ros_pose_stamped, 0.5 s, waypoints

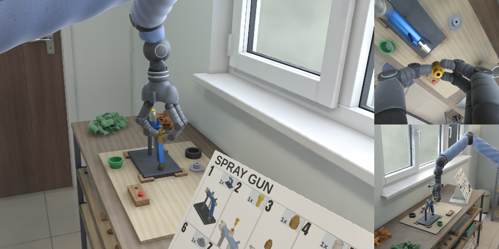R 720 -149 158, 4 -6 -100, 52 -85 7, 15, tips 0 -21 158, 15 16 160, -15 18 160. Camera 152 -1059 603, 55 76 -35, 82 -58 3
pose: {position: {x: 0.7203, y: -0.1488, z: 0.1575}, orientation: {x: 0.962, y: 0.272, z: 0.012, w: 0.032}}
gripper: {position: 0.0154}
thumb: {thumb_x: 0.0000, thumb_y: -0.0207, thumb_z: 0.1582}
index: {index_x: 0.0152, index_y: 0.0163, index_z: 0.1601}
middle: {middle_x: -0.0152, middle_y: 0.0181, middle_z: 0.1604}

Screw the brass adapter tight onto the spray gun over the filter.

pose: {position: {x: 0.7419, y: -0.0758, z: 0.2302}, orientation: {x: 0.960, y: 0.277, z: 0.012, w: 0.038}}
gripper: {position: 0.0007}
thumb: {thumb_x: 0.0000, thumb_y: -0.0093, thumb_z: 0.1522}
index: {index_x: 0.0152, index_y: 0.0054, index_z: 0.1541}
middle: {middle_x: -0.0152, middle_y: 0.0066, middle_z: 0.1544}
